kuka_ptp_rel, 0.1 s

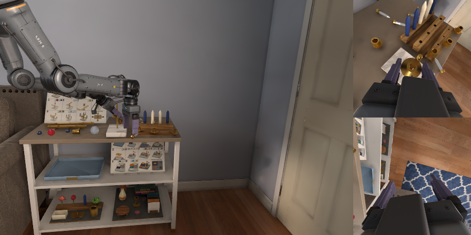R joints 25 -10 -21 60 -3 -86 26, 533 -34 879, 0 0 -100, 0 -100 0, 94. L joints 8 3 9 73 -7 -36 1, 610 331 866, 71 5 -70, 7 -100 0, 55. Torso joints 590. Base. Camera 51 -1058 1225, 58 78 -24, 81 -59 5

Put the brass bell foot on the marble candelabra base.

L: PTP_REL {A1 0.98, A2 0.17, A3 -0.18, A4 -3.51, A5 0.25, A6 2.51, A7 -0.27}
L: GRIP(44.0)
